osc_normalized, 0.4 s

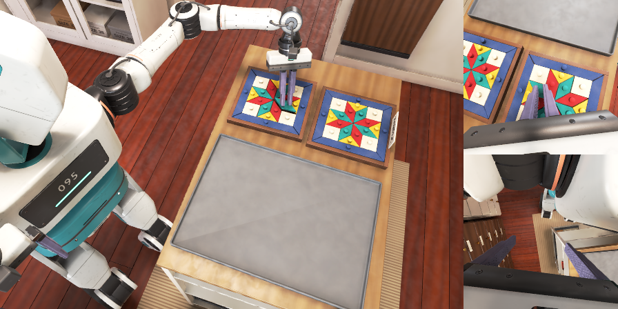R 213 -181 226, 0 0 -100, 0 100 0, 128. L 347 632 54, 25 -28 -93, -75 -66 0, 13. Base. Camera 599 -67 936, -28 42 -86, 83 56 1

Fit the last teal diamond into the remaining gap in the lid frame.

[0.000, 0.000, 0.000, 0.000, 0.000, 0.000, -1.00, 0.004, 0.004, -0.018, -0.004, 0.000, 0.007, 0.87, 0.000, 0.000, 0.000]
